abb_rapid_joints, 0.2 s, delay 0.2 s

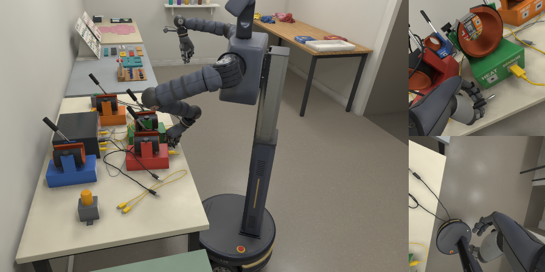R joints 86 70 -76 95 -81 113 -64, 441 -372 1132, -24 63 -74, -14 -78 -62, 28, tips 15 25 124, 24 68 126, 6 68 125, -10 40 66, -22 39 60. L joints 69 13 -131 113 -153 93 -21, 361 74 815, 6 -9 -99, -83 -55 0, 18, tips 15 -30 124, 24 -63 125, 6 -63 125, -9 -40 66, -21 -39 60. Torso joints 797. Base. Camera -131 1376 1711, 20 -83 -52, -96 -26 4
T_ROB_R: MoveAbsJ [86.0,69.7,-76.5,95.5,-81.1,113.0,-64.0], vmax, fine, tool0;
T_ROB_R: g_MoveTo 27.7;
T_ROB_R: Set_thumb [15.1,25.5,124.4];
T_ROB_R: Set_index [23.6,68.4,125.6];
T_ROB_R: Set_middle [6.0,68.1,125.1];
T_ROB_R: Set_ring [-9.6,40.4,66.4];
T_ROB_R: Set_little [-21.5,39.4,60.1];
T_ROB_L: MoveAbsJ [69.0,13.2,-130.8,113.0,-152.8,92.8,-20.8], vmax, fine, tool0;
T_ROB_L: g_MoveTo 18.2;
T_ROB_L: Set_thumb [15.1,-29.8,124.2];
T_ROB_L: Set_index [23.8,-63.3,125.3];
T_ROB_L: Set_middle [6.5,-62.8,124.8];
T_ROB_L: Set_ring [-9.5,-40.5,66.1];
T_ROB_L: Set_little [-20.9,-39.4,59.5];
Set_torso [796.8];
Set_base [0.0,0.0,0.0];

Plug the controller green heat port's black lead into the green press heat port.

T_ROB_R: MoveAbsJ [86.0,69.7,-76.5,95.4,-81.1,113.0,-64.0], vmax, fine, tool0;
T_ROB_R: Set_thumb [14.9,24.9,124.7];
T_ROB_R: Set_index [23.7,67.8,125.7];
T_ROB_R: Set_middle [5.9,67.9,125.5];
T_ROB_R: Set_ring [-9.6,40.4,66.6];
T_ROB_R: Set_little [-21.4,39.4,60.2];
T_ROB_L: MoveAbsJ [68.8,13.2,-130.8,112.8,-152.9,92.6,-20.7], vmax, fine, tool0;
T_ROB_L: g_MoveTo 0.0;
T_ROB_L: Set_thumb [15.1,-34.1,124.2];
T_ROB_L: Set_index [23.8,-57.1,125.4];
T_ROB_L: Set_middle [6.5,-59.4,125.6];
T_ROB_L: Set_ring [-9.5,-40.4,66.0];
T_ROB_L: Set_little [-21.5,-39.4,59.6];
Set_base [-0.2,0.0,0.0];
